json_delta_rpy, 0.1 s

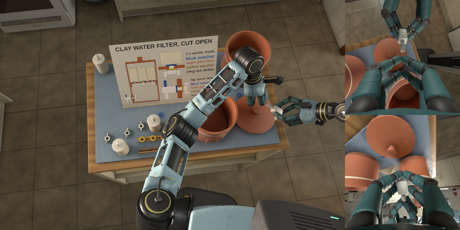R 498 -135 1020, 10 69 -72, -98 18 3, 0, tips 19 -5 130, 19 8 130, -19 18 131, -19 -18 131. L 510 -38 1063, -15 -42 -90, -99 5 14, 0, tips 18 5 130, 19 -9 131, -19 -7 130, -19 7 130. Base. Camera 105 199 1941, 31 6 -95, 19 -98 0

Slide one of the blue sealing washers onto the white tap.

{"right": {"position": {"x": -0.3, "y": 0.4, "z": 0.2}}, "base": {"forward": -0.5, "left": 3.0, "turn_left": 0.0}}
